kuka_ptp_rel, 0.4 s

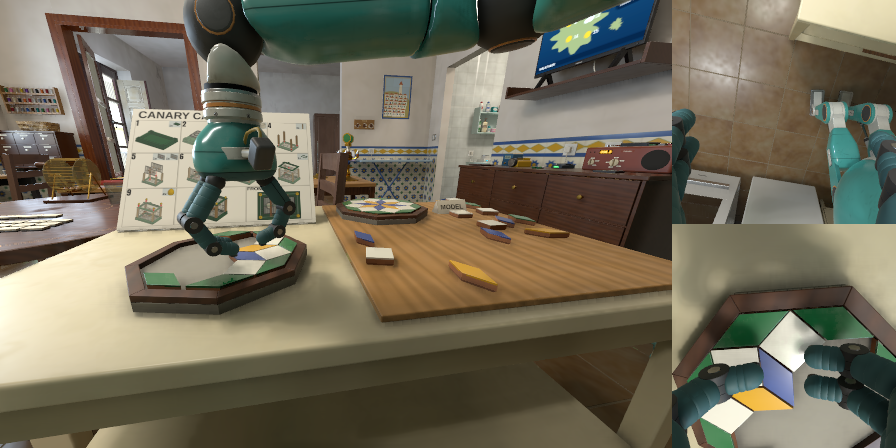R joints 117 43 -82 98 94 -82 -33, 488 -14 44, 1 1 -100, -38 92 1, 27, tips 0 -23 130, 12 21 131, -12 21 131. L joints 146 119 -78 131 -53 112 -40, 289 357 268, 0 -1 -100, 0 -100 1, 126, tips 0 75 145, 12 -74 147, -12 -74 147. Torso joints 368. Base. Head -19 16. Camera 182 -30 157, 91 -31 -27, -32 -95 0

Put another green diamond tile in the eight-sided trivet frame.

R: PTP_REL {A1 -2.58, A2 15.25, A3 -0.07, A4 6.93, A5 0.84, A6 0.87, A7 -7.19}
L: PTP_REL {A1 0.42, A2 -0.12, A3 0.49, A4 -0.36, A5 0.39, A6 0.57, A7 0.18}
SET_torso({t1 -3.1})
